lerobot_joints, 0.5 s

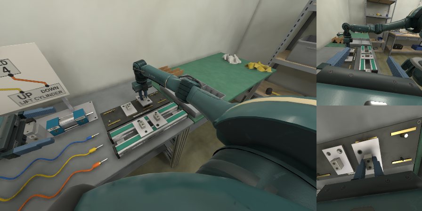R joints 68 25 -55 45 -122 92 14, 620 -290 931, 1 0 -100, -1 -100 0, 21. L joints 34 32 -18 91 -58 82 -74, 462 111 1115, -11 -99 -7, -98 12 -14, 110. Torso joints 460. Base. Camera 97 -47 1393, 60 -41 -69, -57 -82 0
{"right_j1.pos": 67.7, "right_j2.pos": 24.6, "right_j3.pos": -54.7, "right_j4.pos": 45.1, "right_j5.pos": -122.0, "right_j6.pos": 91.9, "right_j7.pos": 13.9, "right_grip.pos": 20, "left_j1.pos": 33.6, "left_j2.pos": 32.0, "left_j3.pos": -18.1, "left_j4.pos": 90.9, "left_j5.pos": -57.8, "left_j6.pos": 81.9, "left_j7.pos": -73.5, "left_grip.pos": 100, "t1.pos": 460.3, "forward.pos": 0.0, "left.pos": 0.0, "turn_left.pos": 0.0}

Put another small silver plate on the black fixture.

{"right_j1.pos": 67.8, "right_j2.pos": 23.7, "right_j3.pos": -55.1, "right_j4.pos": 43.1, "right_j5.pos": -122.1, "right_j6.pos": 91.4, "right_j7.pos": 13.5, "right_grip.pos": 12, "left_j1.pos": 33.5, "left_j2.pos": 32.0, "left_j3.pos": -18.1, "left_j4.pos": 90.9, "left_j5.pos": -57.8, "left_j6.pos": 81.9, "left_j7.pos": -73.6, "left_grip.pos": 100, "t1.pos": 460.3, "forward.pos": 0.0, "left.pos": 0.0, "turn_left.pos": 0.0}
